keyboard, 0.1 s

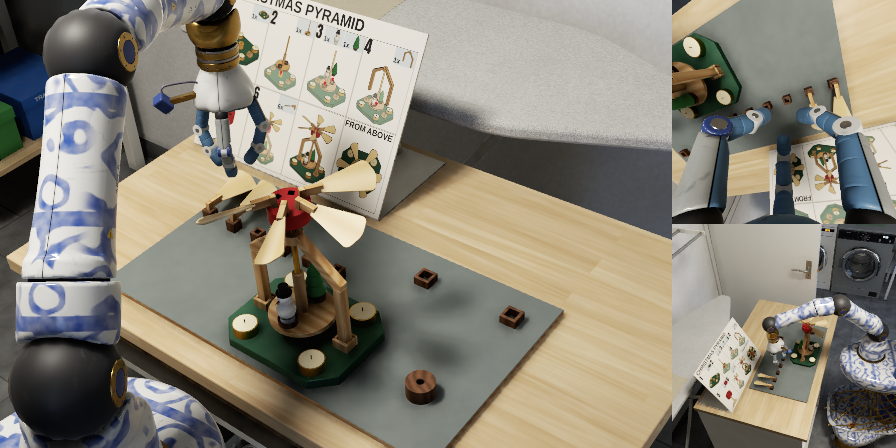R -213 794 1185, 0 99 -13, 2 13 99, 34, tips 0 -25 147, 22 12 147, -21 12 147. Base. Camera 959, -5 61 79, 100 8 0

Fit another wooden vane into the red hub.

> a3 f15 w8 e8
